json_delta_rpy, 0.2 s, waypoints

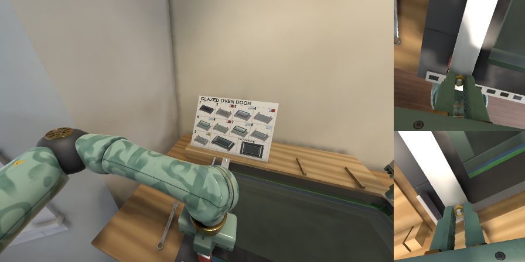R 463 -651 134, 0 0 -100, 55 83 0, 13. L 338 -22 133, 1 -1 -100, -30 -95 0, 13. Base. Head 0 30. Camera 198 0 534, 87 0 -50, 0 -100 0

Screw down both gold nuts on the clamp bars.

{"right": {"position": {"x": -0.9, "y": 0.0, "z": -0.2}, "rotation": {"roll": -0.1, "pitch": 0.2, "yaw": -48.4}, "grip": 0.10}, "left": {"position": {"x": -0.4, "y": -0.1, "z": 0.5}, "rotation": {"roll": 0.1, "pitch": 0.2, "yaw": -46.7}, "grip": 0.10}, "base": {"forward": 0.0, "left": 0.1, "turn_left": 0.0}}
